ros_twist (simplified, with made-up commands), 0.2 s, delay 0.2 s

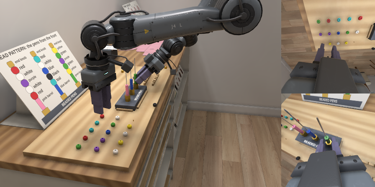R 313 -79 82, 68 35 -64, 46 -89 0, 26. L 329 305 150, 0 0 -100, -30 -95 0, 27. Base. Camera 65 935 502, 21 -88 -42, -98 -21 -4

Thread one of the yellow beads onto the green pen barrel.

right_twist: {linear: {x: -0.069, y: -0.066, z: 0.072}, angular: {x: -0.04, y: 0.12, z: -0.02}}
right_gripper: {position: 0.026}
left_twist: {linear: {x: -0.046, y: -0.092, z: -0.065}, angular: {x: 0.00, y: 0.00, z: -0.18}}
left_gripper: {position: 0.027}
cmd_vel: {linear: {x: 0.000, y: 0.000}, angular: {z: 0.00}}
